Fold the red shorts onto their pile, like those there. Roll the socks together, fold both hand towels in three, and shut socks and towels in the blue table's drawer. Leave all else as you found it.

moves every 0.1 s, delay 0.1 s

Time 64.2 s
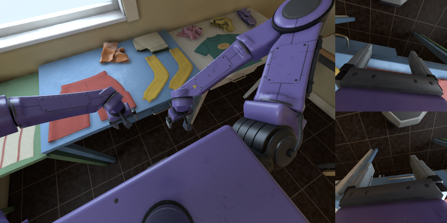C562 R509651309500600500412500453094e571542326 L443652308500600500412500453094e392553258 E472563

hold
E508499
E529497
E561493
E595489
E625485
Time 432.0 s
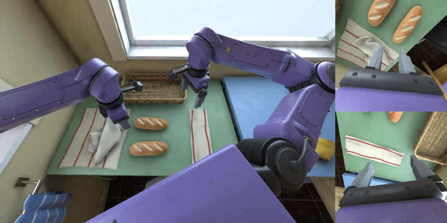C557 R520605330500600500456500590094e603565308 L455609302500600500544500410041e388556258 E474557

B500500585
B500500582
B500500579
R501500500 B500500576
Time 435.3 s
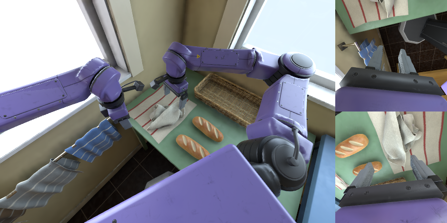C557 R501619336500600500435500576094e584565324 L456609303500600500544500410041e387555255 E474557

R482526505500490500500
R484527504500490500500
R487528502500490500500
R489528502501490500500
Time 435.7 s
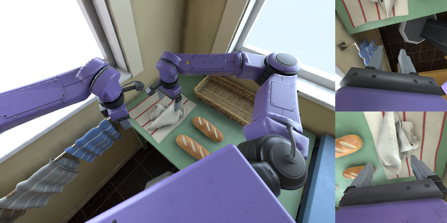C557 R496628338501600499427501568094e579568327 L456609303500600500544500410041e387555255 E474557

R492529501
R493530501501496501500e493515504
R494532500
R495533500
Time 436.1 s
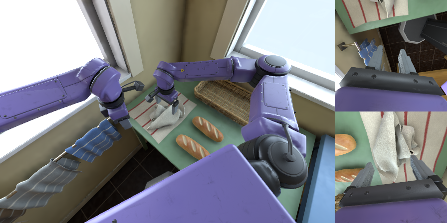C557 R494638338500600500423500564094e576572328 L456609303500600500544500410041e387556255 E474557

R497535499
R498535499500500500500
R499534499
R499533500
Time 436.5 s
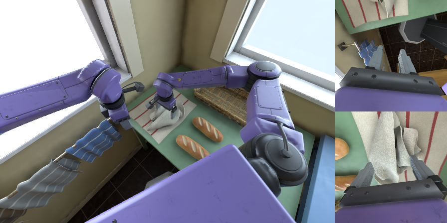C557 R493648338500600500423500564094e575576328 L456610303500600500544500410041e387556255 E474557

R500531500
R500529500
R500524500
R501520500
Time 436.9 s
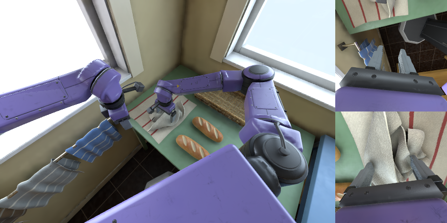C557 R492658338499600501423499563094e573581329 L456610303500600500544500410041e387556255 E474557

hold
R502512499
hold
R502511499
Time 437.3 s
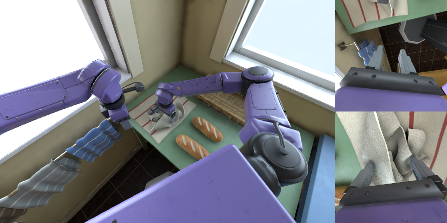C557 R492659339497600503423496563094e573581329 L456610303500600501544501410041e387556256 E474557

hold
hold
R503506499
R503502499496500496490
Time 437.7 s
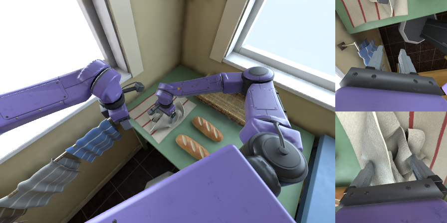C557 R492659339497600503423495564094e573581329 L456610303500600501544501410041e387556256 E474557

hold
R502503499
hold
hold
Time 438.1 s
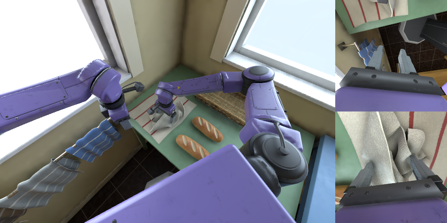C557 R492658339498600502423497563086e573581329 L456610303500600500544500410041e387556255 E474557

R502505499498500498496
hold
hold
R503505498498500498490
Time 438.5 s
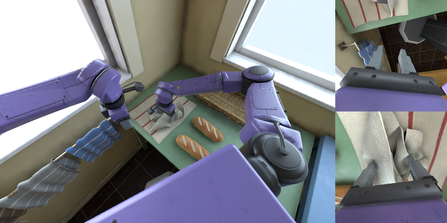C557 R492658339498600502423497563083e573581329 L456610303500600500544500410041e387556255 E474557

R503505498498500497490
R503505498498500497496
hold
hold
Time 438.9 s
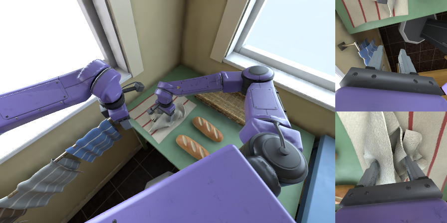C557 R492658339498600502423498563070e573581329 L456610303500600500544500410041e387556255 E474557

hold
R503505498498500498490
R503505498498500498490
R503505498498500498496
hold
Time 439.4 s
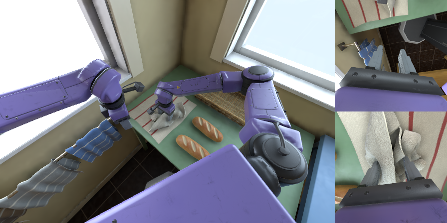C557 R492658339498600502423498563057e573581329 L456610303500600500544500410041e387556255 E474557

R502505498498500498490
R502505499498500498490
R502504499498500499496
hold
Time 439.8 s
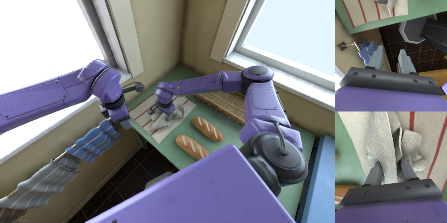C557 R492659338499600501423498563044e573581329 L456610303500600500544500410041e387556255 E474557

R502504499499500499490
R502504499499501499490
R502503500499501499495
hold
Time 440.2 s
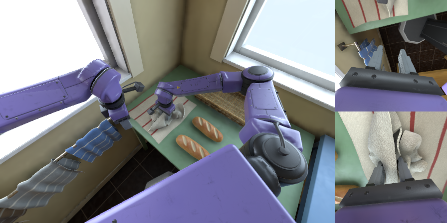C557 R492659338499600501423499563034e573581329 L456610303500600500544500410041e387556255 E474557

R501503500499500499500
hold
R501503500499500499490
R502503500499500499490
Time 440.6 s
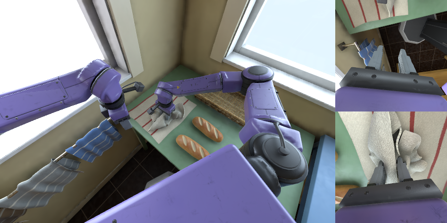C557 R492659338499600500423499563024e573581329 L456610303500600500544500410041e387556255 E474557

R502503500500500499493
hold
R501503500500500499490
R501503500499500499490
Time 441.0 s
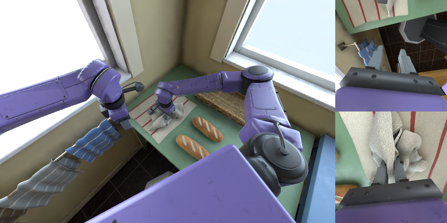C557 R492659338500600501423499563017e573581329 L456610303500600500544500410041e387556255 E474557

R500503500499500499492e500505500
R500503501499500500492
R500503501500501500492
hold
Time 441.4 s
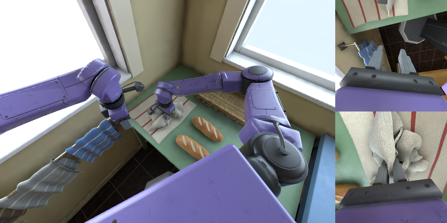C557 R492658338500600500422500563016e573581329 L456609303500600500544500410041e387556255 E474557

hold
R501500500
R501496501
R501490501
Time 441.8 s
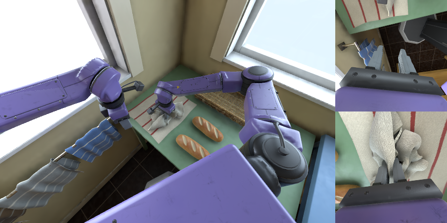C557 R492658338500600501423499564015e573581329 L456609303500600500544500410041e387556255 E474557

R501485502
R501480502
R502477502
R502476501
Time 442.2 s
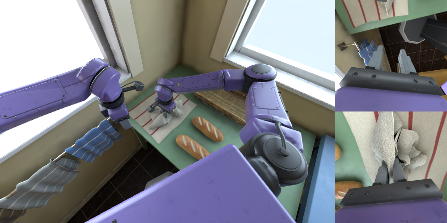C557 R493652339500600501423499564015e574578329 L456609303500600500544500410041e387556255 E474557

R501478501
R501482501
R501486501
R501491500
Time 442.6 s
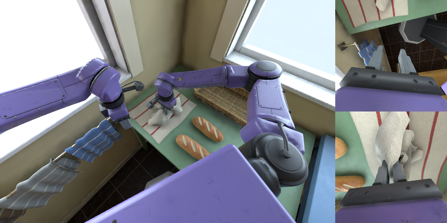C557 R493646339500600501423499564015e575575328 L456609303500600500544500410041e387556255 E474557

hold
hold
R500500500
hold
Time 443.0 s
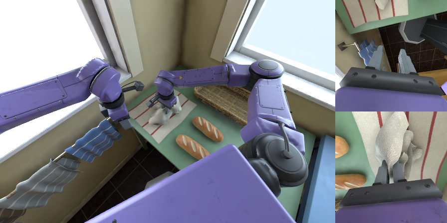C557 R493645339500600500423499564015e575575328 L456609303500600500544500410041e387556255 E474557

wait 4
R500497501500500499500
R501494502
R501488503501499498500
R502485504
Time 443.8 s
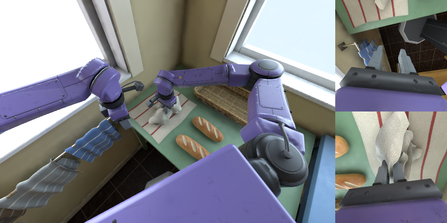C557 R493644339500600501423500563015e575574328 L456609303500600500544500410041e387556255 E474557

R502481504502499498500
R502479505502499498500
R502477506503498497500
R503476506503498497500
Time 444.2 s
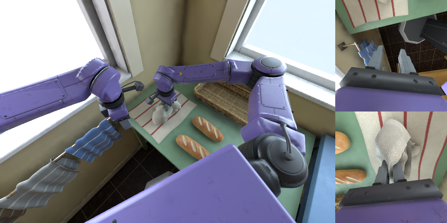C557 R494639341502600502422500563015e575572328 L456609303500600500544500410041e387556255 E474557

R503476506503498497500
R503477506
R502478506502498498500
R502480505502498498500
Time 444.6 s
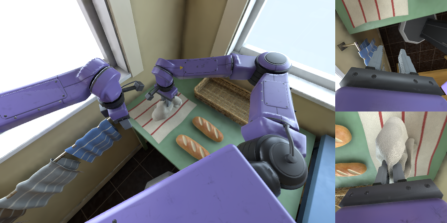C557 R495631343504600506421500561015e575567328 L456609303500600500544500410041e387556255 E474557

R502484504
R501487503502499498500
hold
hold
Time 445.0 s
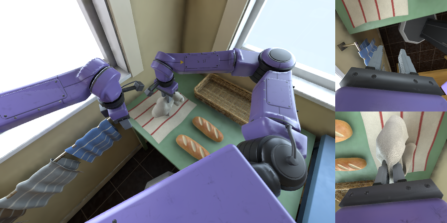C557 R495626344506599508420500560015e575564328 L456609303500600500544500410041e387556255 E474557

hold
hold
hold
hold
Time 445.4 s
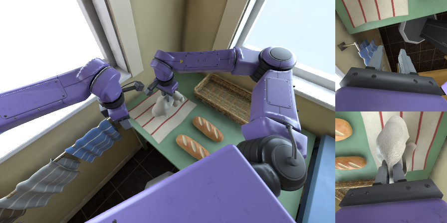C557 R495625344506599509420500560015e575564328 L456609303500600500544500410041e387556255 E474557

hold
hold
hold
hold
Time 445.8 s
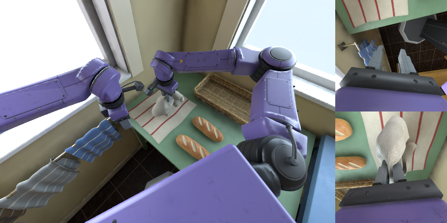C557 R495625344506599509420500560015e575564328 L456609303500600500544500410041e387556255 E474557

hold
R500499500
hold
hold
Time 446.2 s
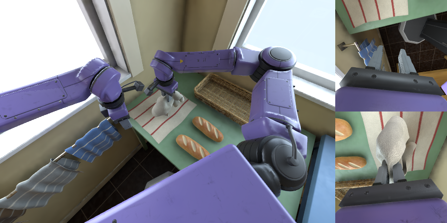C557 R495625344506599509420500560015e575564328 L456609303500600500544500410041e387556255 E474557

hold
hold
hold
hold
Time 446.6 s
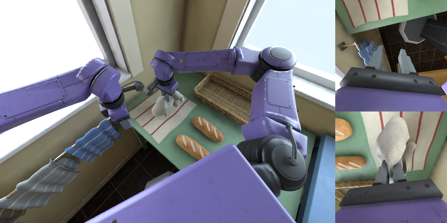C557 R495625344506599509420500560015e575564328 L456609303500600500544500410041e387556255 E474557

hold
hold
hold
hold
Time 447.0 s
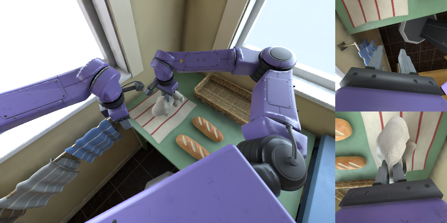C557 R495625344506599509420500560015e575564328 L456609303500600500544500410041e387556255 E474557

R501497504500499500500
R501493508501498499500
R502487515e498497500
R502482520502497498500
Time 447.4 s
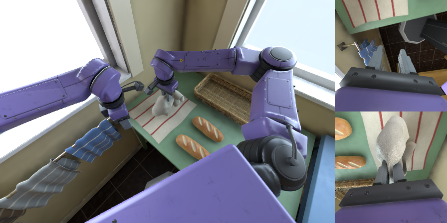C557 R496624345506599509419500559015e575563328 L456609303500600500544500410041e387556255 E474557

R503480526503497497500
R504480529504496497500
R505485532504497497500
R506490533504497497500
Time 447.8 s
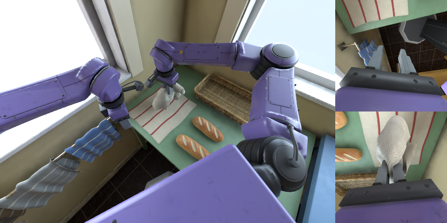C557 R497618354509599512417500556015e573560328 L456609303500600500544500410041e387555255 E474557

R507496535504497497500
R507498536
R507499537503498498500
R507500538503498498500
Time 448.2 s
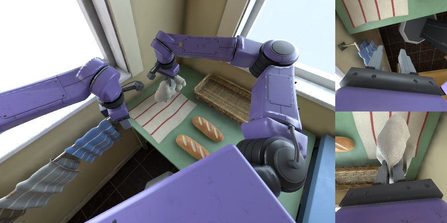C557 R499616365511598516416500554015e571559328 L456609303500600500544500410041e387555255 E474557

R508500538504497498500
R508501538504497498500
R509501538504497498500
R510501539503498498500
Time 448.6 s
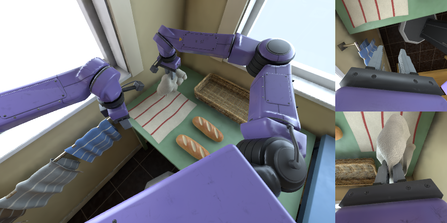C557 R501616377512597520415500553015e569559329 L456609303500600500544500410041e387555255 E474557

R511501538503498498500
R512501538503498498500
R513501537504498498500
R514501536504497498500
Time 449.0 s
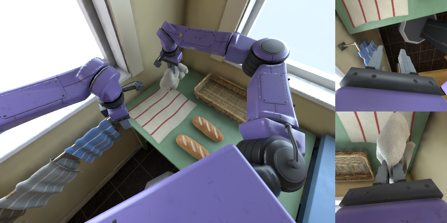C557 R504617389514596523414500551015e566559330 L456609303500600500544500410041e387555255 E474557

R516501534504497498500
R518502533e495508503
R520503534503498498500
R522505535
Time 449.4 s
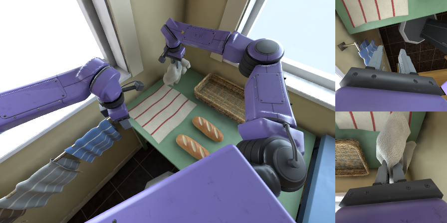C557 R509617400515595526413500549015e564561331 L456609303500600500544500410041e387555255 E474557

R524506536502498499500
R525508537502498499500
R524509536
R523511533502498499500
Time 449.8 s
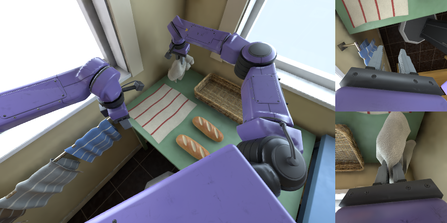C557 R516619410516595528413500548015e562563331 L456608303500600500544500410041e387555254 E474557

R520512528502498499500
R516514522
R511515516501498499500
R507518510
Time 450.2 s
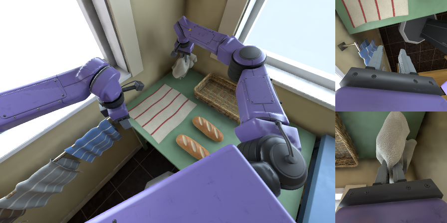C557 R523623420516594529412500547015e557566332 L456608303500600500544500410041e387555254 E474557

R504522505
R503528503
R502533502
R502538502501499500500
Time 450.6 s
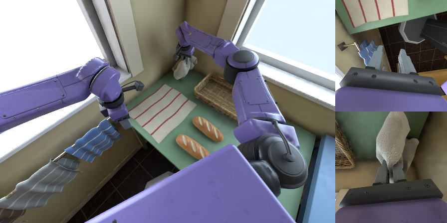C557 R525631423516594530411500547015e555571333 L456608303500600500544500410041e387555255 E474557

R501539502
R501538501
R500532500
R500525500
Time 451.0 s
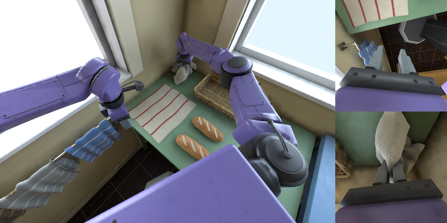C557 R525643424516594530411500546015e553577333 L456608303500600500544500410041e387555254 E474557

R500515500
R500508500
hold
hold
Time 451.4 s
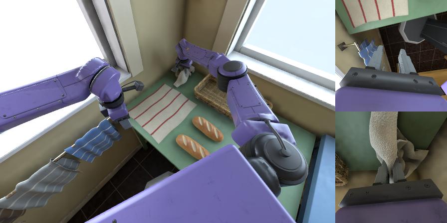C557 R525648424516594531411500546015e552579333 L456608303500600500544500410041e387555255 E474557

hold
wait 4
R500503500
R500506500
R500509500
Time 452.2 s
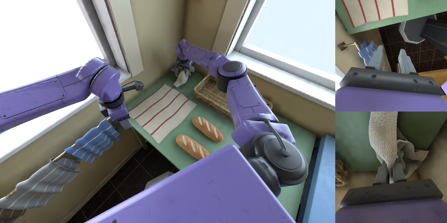C557 R525649424516594531411500546015e552580333 L456608303500600500544500410041e387555255 E474557

R500510500
R500511500500499500500
R500510500500500500520
R500508500
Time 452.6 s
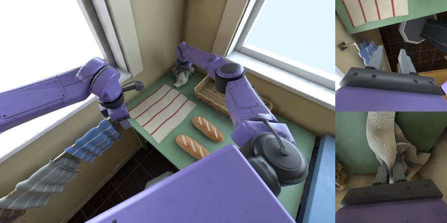C557 R525653424516594531411500546031e551581333 L456608303500600500544500410041e387555255 E474557

hold
hold
hold
hold
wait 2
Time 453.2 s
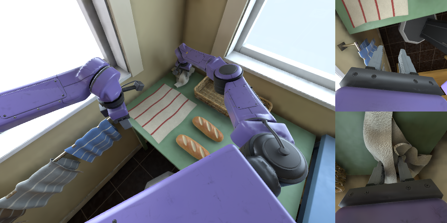C557 R525654424516594531411500546035e550582333 L456608303500600500544500410041e387555255 E474557

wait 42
R500500499500500500520
hold
R500500500
hold
hold
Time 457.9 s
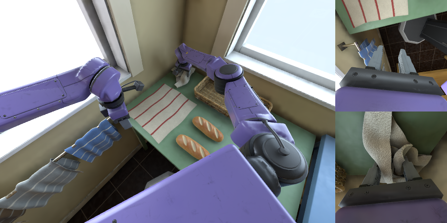C557 R525654424516594531411500546055e551582333 L456608303500600500544500410041e387555255 E474557

hold
hold
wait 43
R500500500500500500507
hold
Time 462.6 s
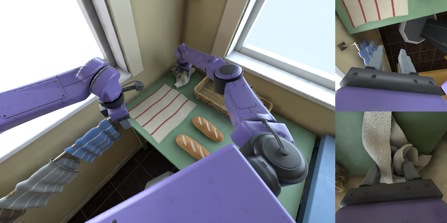C557 R525654424516594531411500546056e550582333 L456608303500600500544500410041e387555255 E474557

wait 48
R500499499
R499494499
R499487498
R498478496499501501500
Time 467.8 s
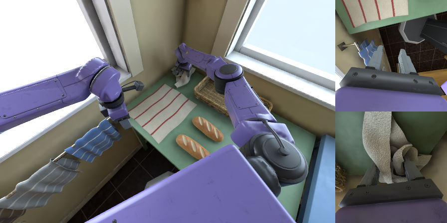C557 R525652423516594531411500546062e551581333 L456608303500600500544500410041e387555254 E474557

R498471494
R497465491498502501500
R496463489
R496464486498502501500
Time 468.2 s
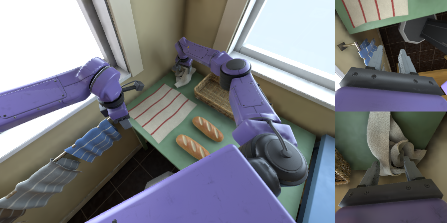C557 R524643421515594529412500548062e555575333 L456608303500600500544500410041e387555255 E474557

R496467484498502501497
R496472482497503502500
R496476480496504502497e515489497
R496479477495504503500
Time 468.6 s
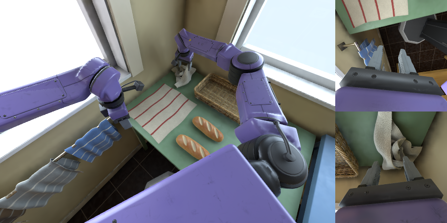C557 R523633416515595526413499550057e561569332 L456608303500600500544500410041e387555255 E474557

R497481474494505503497
R497482471494505504500
R498482467494505504497
R500484463494505504500
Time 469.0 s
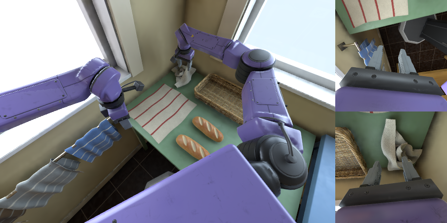C557 R522627407512597520416499554051e567567331 L456609303500600500544500410041e387556255 E474557

R500485460494505504497
R501487457494506504500
R501490455494505504497
R502492455494505504500
